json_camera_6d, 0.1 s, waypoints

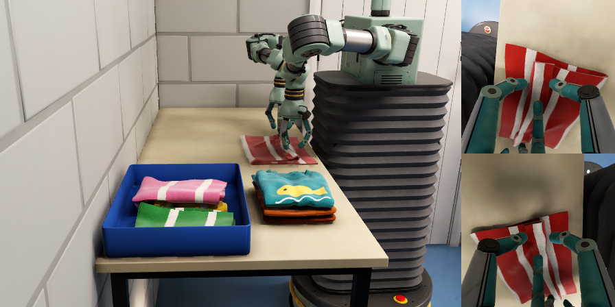R 184 -100 1740, 0 95 31, 77 20 -61, 43, tips 0 -29 147, 26 15 146, -26 15 147. L 199 -33 1543, -1 95 31, -64 23 -73, 43, tips 0 30 146, 25 -15 147, -25 -15 147. Base. Camera 506, 1 -95 -31
{"right": {"position": [0.184, -0.100, 1.740], "rotation": [0.639, -0.239, 0.731, 0.769, 0.201, -0.607], "gripper": 0.043, "thumb": [0.000, -0.029, 0.147], "index": [0.026, 0.015, 0.146], "middle": [-0.026, 0.015, 0.147]}, "left": {"position": [0.199, -0.033, 1.543], "rotation": [0.768, 0.203, -0.608, -0.641, 0.235, -0.731], "gripper": 0.043, "thumb": [0.000, 0.030, 0.146], "index": [0.025, -0.015, 0.147], "middle": [-0.025, -0.015, 0.147]}, "base": [0.000, 0.000, 0.000]}

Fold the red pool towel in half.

{"right": {"position": [0.182, -0.115, 1.736], "rotation": [0.637, -0.232, 0.735, 0.771, 0.205, -0.603], "gripper": 0.065, "thumb": [0.000, -0.043, 0.147], "index": [0.038, 0.022, 0.146], "middle": [-0.037, 0.022, 0.147]}, "left": {"position": [0.194, -0.046, 1.537], "rotation": [0.769, 0.203, -0.607, -0.640, 0.236, -0.732], "gripper": 0.065, "thumb": [0.000, 0.043, 0.146], "index": [0.037, -0.022, 0.147], "middle": [-0.037, -0.022, 0.147]}, "base": [0.000, -0.001, 0.000]}
